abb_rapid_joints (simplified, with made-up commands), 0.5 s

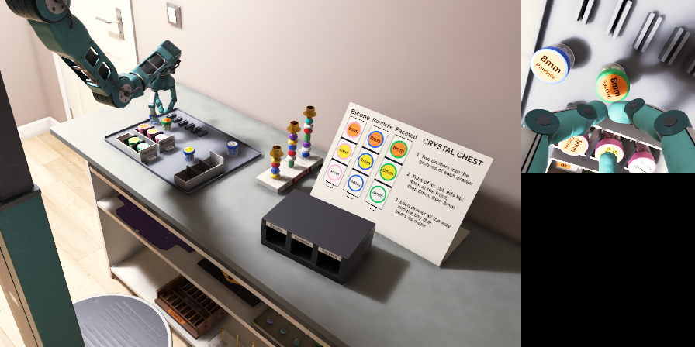R joints -16 25 77 36 -86 115, 511 187 936, 0 -1 -100, -11 -99 1, 33, tips 0 -10 152, 8 5 152, -47 27 153. Torso joints 805. Base. Camera -388 -1073 1728, 62 54 -57, 68 -74 3
MoveAbsJ [-15.6,25.2,77.3,36.3,-86.4,114.8], v10, fine, tool0;
g_MoveTo 32.5;
Set_thumb [0.0,-10.1,152.4];
Set_index [8.2,4.7,152.1];
Set_middle [-46.8,27.0,152.6];
Set_torso [804.7];
Set_base [0.0,0.0,0.0];

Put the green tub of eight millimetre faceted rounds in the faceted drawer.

MoveAbsJ [-15.3,32.9,59.7,38.6,-81.8,104.1], v150, fine, tool0;
g_MoveTo 32.4;
Set_thumb [0.0,-10.2,152.4];
Set_index [7.9,4.2,152.4];
Set_middle [-46.3,26.7,151.8];
